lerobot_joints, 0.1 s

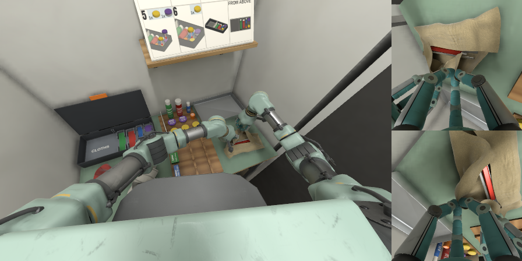R joints 37 32 -32 79 78 -109 -78, 558 -317 877, 14 4 -99, -67 74 -7, 0, tips 0 -4 148, 10 7 148, -5 5 148. L joints 51 -10 -81 61 60 -57 31, 494 -250 868, 24 -52 -82, -49 66 -56, 0, tips 0 2 147, 8 -7 148, -5 -7 147. Torso joints 508. Base. Head -5 55. Camera 99 -9 1532, 57 -5 -82, -9 -100 0
{"right_j1.pos": 36.7, "right_j2.pos": 32.3, "right_j3.pos": -31.7, "right_j4.pos": 79.0, "right_j5.pos": 77.6, "right_j6.pos": -109.3, "right_j7.pos": -77.7, "right_grip.pos": 0, "right_thumb_x.pos": 0.0, "right_thumb_y.pos": -4.1, "right_thumb_z.pos": 148.4, "right_index_x.pos": 9.8, "right_index_y.pos": 6.7, "right_index_z.pos": 148.4, "right_middle_x.pos": -4.7, "right_middle_y.pos": 4.6, "right_middle_z.pos": 148.2, "left_j1.pos": 50.7, "left_j2.pos": -9.9, "left_j3.pos": -80.9, "left_j4.pos": 61.0, "left_j5.pos": 60.4, "left_j6.pos": -57.5, "left_j7.pos": 31.0, "left_grip.pos": 0, "left_thumb_x.pos": 0.0, "left_thumb_y.pos": 2.4, "left_thumb_z.pos": 147.4, "left_index_x.pos": 7.9, "left_index_y.pos": -6.9, "left_index_z.pos": 147.6, "left_middle_x.pos": -5.2, "left_middle_y.pos": -7.0, "left_middle_z.pos": 147.2, "t1.pos": 508.4, "forward.pos": 0.0, "left.pos": 0.0, "turn_left.pos": 0.0, "pan.pos": -5.0, "tilt.pos": 54.9}

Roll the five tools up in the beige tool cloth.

{"right_j1.pos": 34.7, "right_j2.pos": 35.3, "right_j3.pos": -31.1, "right_j4.pos": 85.4, "right_j5.pos": 80.5, "right_j6.pos": -111.5, "right_j7.pos": -74.0, "right_grip.pos": 23, "right_thumb_x.pos": 0.0, "right_thumb_y.pos": 22.0, "right_thumb_z.pos": 131.7, "right_index_x.pos": -19.8, "right_index_y.pos": -11.7, "right_index_z.pos": 124.5, "right_middle_x.pos": 23.6, "right_middle_y.pos": -13.9, "right_middle_z.pos": 123.6, "left_j1.pos": 50.5, "left_j2.pos": -7.3, "left_j3.pos": -80.9, "left_j4.pos": 65.9, "left_j5.pos": 60.0, "left_j6.pos": -59.6, "left_j7.pos": 33.5, "left_grip.pos": 21, "left_thumb_x.pos": 0.0, "left_thumb_y.pos": -21.4, "left_thumb_z.pos": 131.5, "left_index_x.pos": -19.8, "left_index_y.pos": 11.0, "left_index_z.pos": 124.7, "left_middle_x.pos": 20.8, "left_middle_y.pos": 11.9, "left_middle_z.pos": 124.4, "t1.pos": 508.4, "forward.pos": 0.1, "left.pos": 0.1, "turn_left.pos": 0.0, "pan.pos": -5.0, "tilt.pos": 54.9}
